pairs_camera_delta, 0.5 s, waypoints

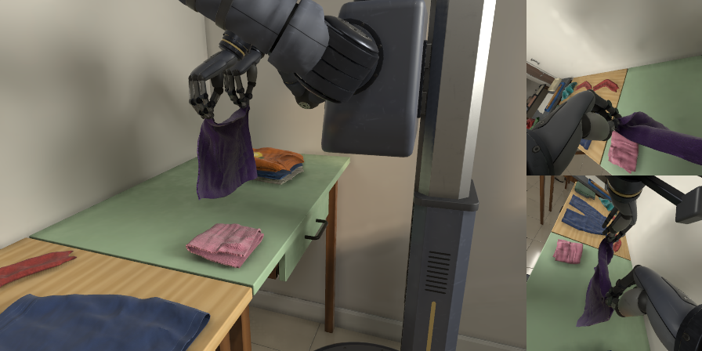R -52 -196 1015, 3 95 30, -75 22 -62, 0, tips 18 41 124, 23 52 126, 8 52 126, -12 47 122, -28 49 109. L -123 -144 863, 4 95 31, 95 -13 28, 0, tips 15 -50 121, 23 -59 126, 3 -53 125, -12 -48 122, -28 -50 109. Base. Camera 1201, -4 -95 -31

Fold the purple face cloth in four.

R: position x=+2 y=+20 z=+6 rotation rx=-0.1 ry=+0.0 rz=-0.2 thumb thumb_x=+3 thumb_y=+41 thumb_z=-26 index index_x=-5 index_y=-26 index_z=-14 middle middle_x=-3 middle_y=-13 middle_z=-7 ring ring_x=+0 ring_y=+0 ring_z=+0 little little_x=+0 little_y=+0 little_z=+0 | L: position x=+2 y=+20 z=+5 rotation rx=-0.2 ry=+0.2 rz=-0.2 thumb thumb_x=+6 thumb_y=-28 thumb_z=-19 index index_x=-3 index_y=+26 index_z=-12 middle middle_x=+1 middle_y=+10 middle_z=-6 ring ring_x=+0 ring_y=+0 ring_z=+0 little little_x=+0 little_y=+0 little_z=+0 | base forward=+0 left=+0 turn_left=+0.0
